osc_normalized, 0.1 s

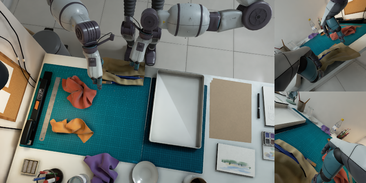R 580 -152 69, 0 0 -100, 99 13 0, 66, tips 22 -1 154, 22 116 155, 8 55 93. L 466 12 47, 3 -7 -100, -99 11 -3, 0, tips 22 -50 151, 29 -69 154, 6 -69 153. Base. Camera 924 78 1038, -29 -3 -96, -14 99 1

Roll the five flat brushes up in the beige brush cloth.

[0.008, 0.003, -0.013, 0.000, -0.006, -0.007, 0.07, 0.000, 0.021, 0.002, 0.000, -0.023, 0.003, 0.000, 0.000, 0.000, 0.000, 0.000, 0.000, 0.000, 0.000, 0.000, 1.00, 0.000, 0.000, 0.000, 0.000, 0.000, 0.000, 0.000, 0.000, 0.000, 0.000, 0.000, 0.000]
